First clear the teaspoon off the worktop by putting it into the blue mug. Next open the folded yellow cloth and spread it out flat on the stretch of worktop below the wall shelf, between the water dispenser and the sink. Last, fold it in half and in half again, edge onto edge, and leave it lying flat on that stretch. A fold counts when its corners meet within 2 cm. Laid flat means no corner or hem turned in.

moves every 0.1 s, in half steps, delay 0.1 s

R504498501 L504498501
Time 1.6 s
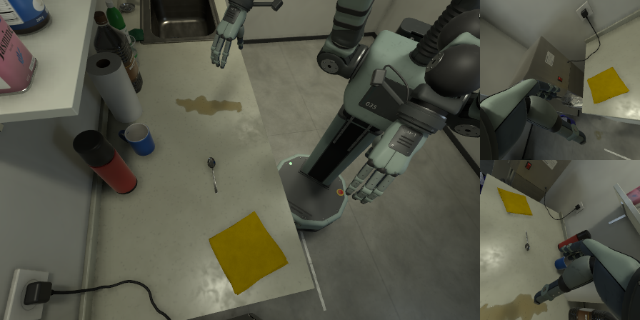C561 R502609396500600500443500418080t513490603i518589604m503590605r489590602e571548397 L564595298501600501556499583081t513510603i518411604m503411605r489410602e645552338

Rm500499500
Ri498500500m500484499r500491501
Ri496500500m500463488r500464495 L504500501
Ri496500500m501453468r502447473
Ri497500500m502465463r502458456
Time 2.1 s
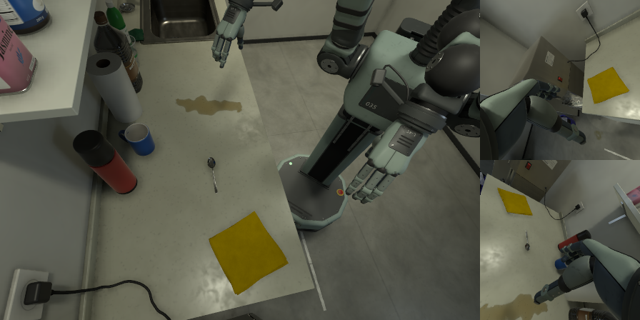C561 R502609396500600500443500418072t513490603i515589604m503561599r489564601e571548397 L564595298501600501556499583081t513510603i518411604m503411605r489410602e645552338

Rm501485474r502482464
Rr501496482
Rm500499495r500499494
Rm500500496r500500495
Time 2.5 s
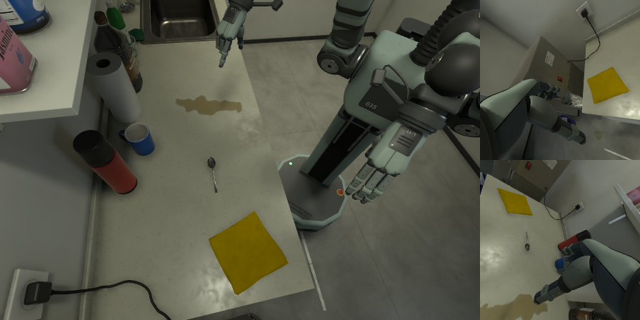C561 R502609396500600500443500418060t513489603i513589604m505537567r491534560e571548397 L564595298501600501556499583081t513510603i518411604m503411605r489410602e645552338

R501514486500506500500t500503501i500497501e503502486
R497538462500514500500t500507501i500493501e505510462
R494556441500520500500t500509499i500491498
R491568430500524500500t500510494i500490493
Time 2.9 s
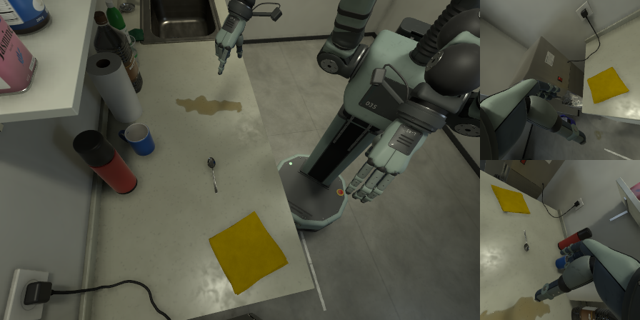C561 R501614391500600500438500422053t513494604i513583605m505537563r491534555e572548393 L564595299501600500556499583081t513510603i518411604m503411605r489410602e645552338

R492572426500526500500t500511489i500491489
R491572428500526502500t500511488i500491489
R491572430500528502500t500510491i500491493
R493572430500528500500t501510496i501491497
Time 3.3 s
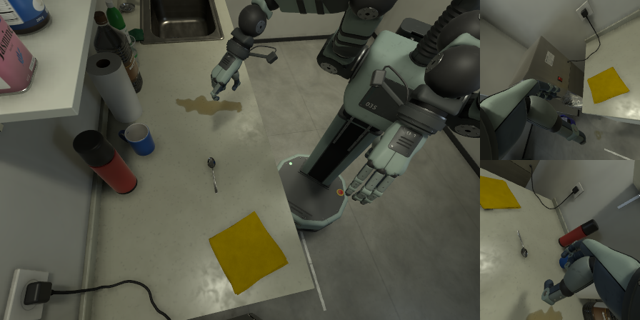C561 R498630375500600500424500435031t513509593i513569593m505537563r491534555e572555377 L564596298501600501556499583081t513510603i518411604m503411605r489410602e645552338

R493570430500526500500t501510499i501493500e512540445
R491572428500526500500t500503499i501494499m500500499e511528466
R491570428500526502500t500498500i500499500e506522475
R491570428500526502500t500499500i500498500e498522477
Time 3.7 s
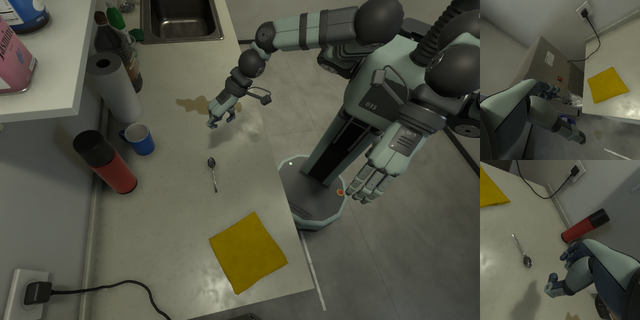C561 R496646359501600500413501451018t514517590i514560591m505537562r491534555e575564366 L564596298501600501556499583081t513510603i518411604m503411605r489410602e645552338

R491570428500526502500t500501500e486524480
R491572430500526502500t500504500i500498500m500500501e476528482
R492572434500526500500t500504499i500495499m501500500e467532483
R493572438500526500500t501510497i502490496m501500498r500500498e459536483
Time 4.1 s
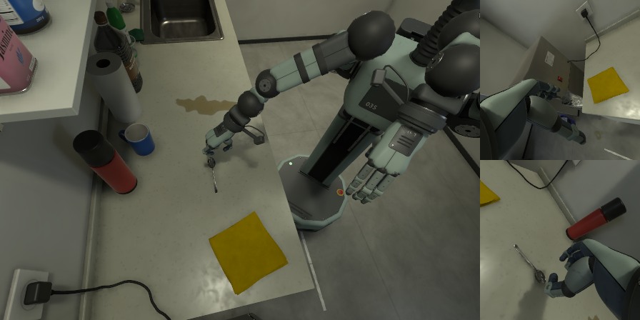C561 R493661344500600500405500469017t514518591i514559591m505537562r491534555e572569362 L564595298501600501556499583081t513510603i518411604m503411605r489410602e645552338

R495566455500520502500t500501500i500501500m501500500r500500501e461540482
R498562475m500500501r500500501e470542480
R501556490
R503552497
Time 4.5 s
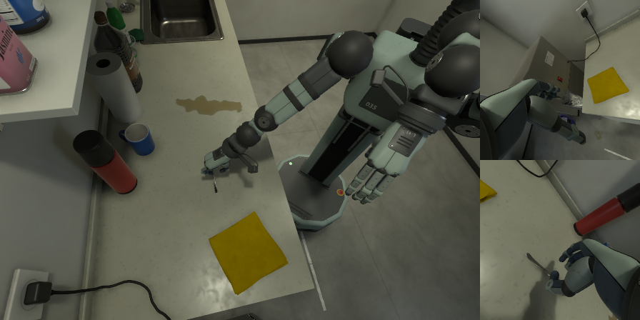C561 R492676335500600500402500480013t514521590i514558591m506537562r491534556e565576358 L564596298501600501556499583081t513510603i518411604m503411605r489410602e645552338

R504536501500500500500
R504516501
hold
hold
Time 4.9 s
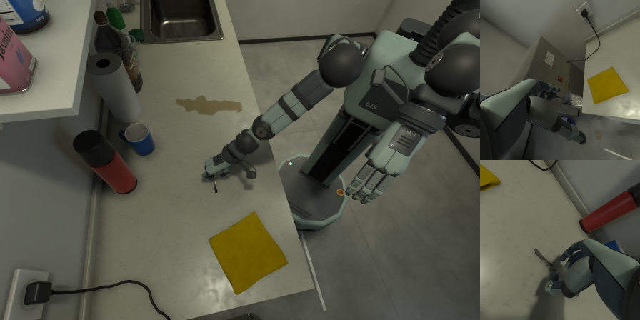C561 R492682335500600500402500480015t514520590i514559591m506537562r491534556e562582356 L564595298501600501556499583081t513510603i518411604m503411605r489410602e645552338

R501496502
hold
hold
R503494503
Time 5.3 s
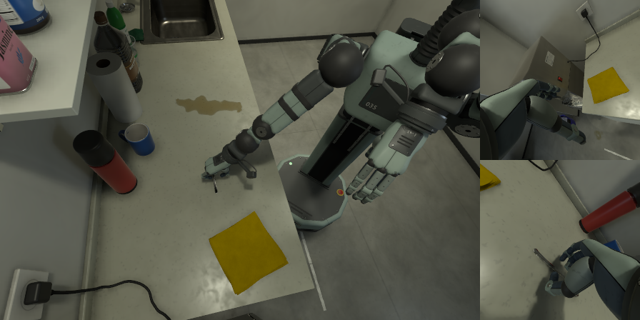C561 R491682335500600500402500480015t514520590i514559591m506537562r491534556e562582356 L564595298501600501556499583081t513510603i518411604m503411605r489410602e645552338

hold
hold
hold
R502500499
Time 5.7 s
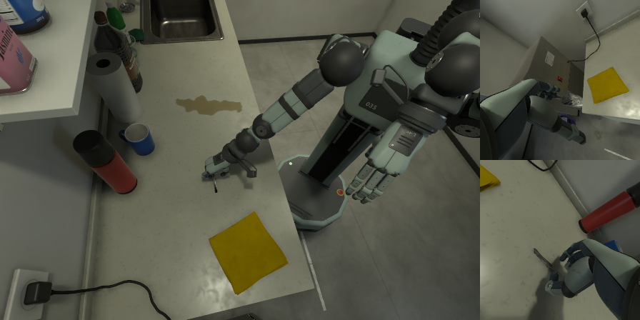C561 R492682335500600500402500480015t514520590i514559591m506537562r491534556e562581356 L564595298501600501556499583081t513510603i518411604m503411605r489410602e645552338

R501502496
R501506496
R501508496
R501508494
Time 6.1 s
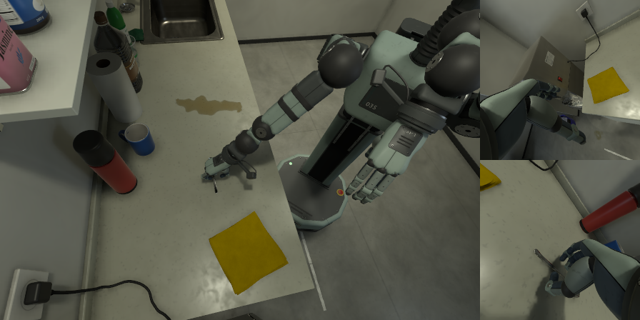C561 R491683334500600500402500480015t514520590i514559591m506537562r491534556e562582356 L564595298501600501556499583081t513510603i518411604m503411605r489410602e645552338

R501508494
R501508496
R502508500
R502508500
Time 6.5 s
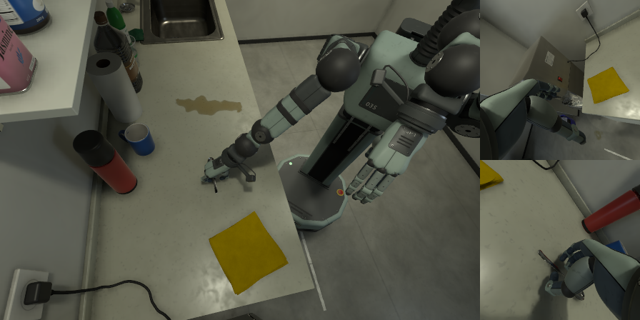C561 R491685333500600500402500480015t514520590i514559591m506537562r491534556e561584355 L564595298501600501556499583081t513510603i518411604m503411605r489410602e645552338

R502510500
R502510500
R504510501
R504510501
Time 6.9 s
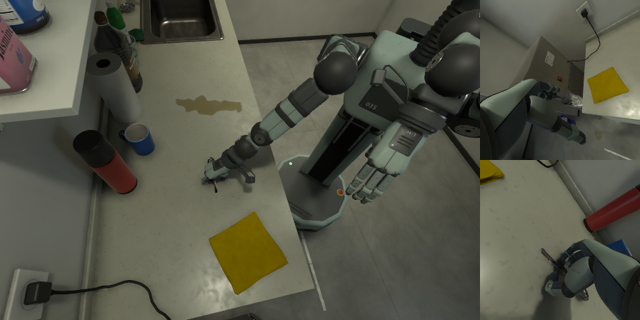C561 R491688333500600500402500480015t514520590i514559591m506537562r491534556e560586354 L564595298501600501556499583081t513510603i518411604m503411605r489410602e645552338

R502508500
R502508500
R504498501i500500501
hold
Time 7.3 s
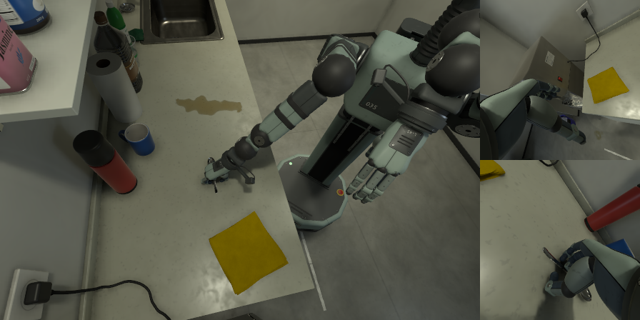C561 R491689333500600500402500480015t514520590i514558591m506537562r491534556e560587354 L564595298501600501556499583081t513510603i518411604m503411605r489410602e645552338

hold
hold
hold
hold
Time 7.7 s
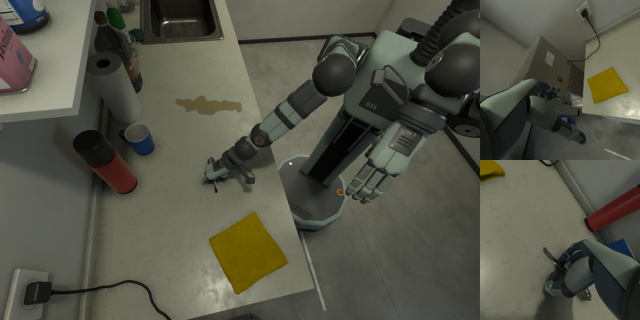C561 R491689333500600500402500480015t514520590i514558591m506537562r491534556e560587354 L564596298501600501556499583081t513510603i518411604m503411605r489410602e645552338

Rt501501500i500499500
R502498500t501505500i500495500
R500498500
Ri500495500
